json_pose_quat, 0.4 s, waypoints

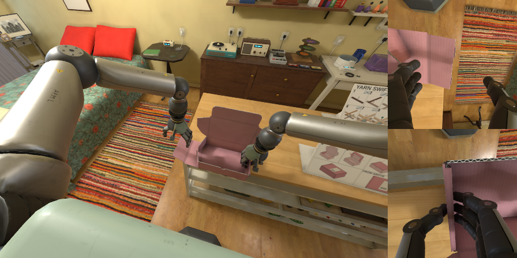R 530 -153 877, 6 6 -100, 1 100 6, 4, tips 0 -15 144, 23 8 146, 0 7 146, -23 7 146. L 539 221 936, 0 11 -99, 0 99 11, 112, tips 0 66 145, 23 -64 147, 0 -64 147, -23 -63 146. Base. Head 15 49. Camera 128 21 1533, 63 17 -76, 26 -97 0
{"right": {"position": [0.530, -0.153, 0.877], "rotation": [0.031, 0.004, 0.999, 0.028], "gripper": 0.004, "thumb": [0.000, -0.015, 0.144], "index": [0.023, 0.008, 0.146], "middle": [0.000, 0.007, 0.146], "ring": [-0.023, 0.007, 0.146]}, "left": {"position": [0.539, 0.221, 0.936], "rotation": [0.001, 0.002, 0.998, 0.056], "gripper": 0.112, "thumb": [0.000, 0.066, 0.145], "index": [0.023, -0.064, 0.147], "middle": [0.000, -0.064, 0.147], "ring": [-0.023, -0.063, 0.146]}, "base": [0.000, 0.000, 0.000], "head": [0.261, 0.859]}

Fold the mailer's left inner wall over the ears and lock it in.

{"right": {"rotation": [0.031, 0.004, 0.999, 0.029], "gripper": 0.000, "thumb": [0.000, 0.007, 0.133], "index": [0.023, -0.004, 0.141], "middle": [0.000, -0.006, 0.140], "ring": [-0.023, -0.004, 0.141]}, "left": {"position": [0.541, 0.216, 0.927], "rotation": [0.002, 0.006, 0.998, 0.061], "middle": [0.000, -0.064, 0.146], "ring": [-0.023, -0.064, 0.146]}}
